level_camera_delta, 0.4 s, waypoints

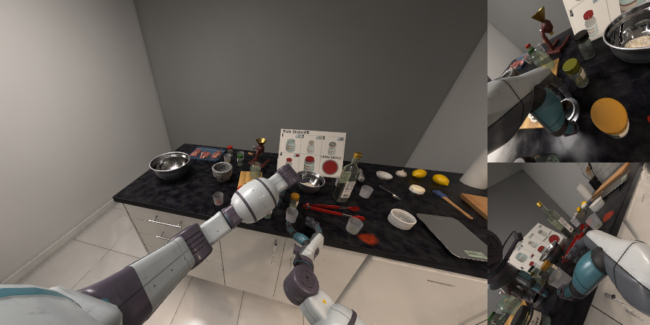R 243 593 473, -19 19 96, 98 0 19, 73, tips 21 11 154, 30 104 155, 6 105 154. L 172 622 667, 0 100 -2, 25 -2 -97, 62, tips 20 -15 153, 30 -96 155, 6 -98 155. Base. Camera 1555, 0 51 86, 100 0 0

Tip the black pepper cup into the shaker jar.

R500501501500500500499t500500500i500500500m500500500 L501502500500500500485t504464493i499522496m500514497
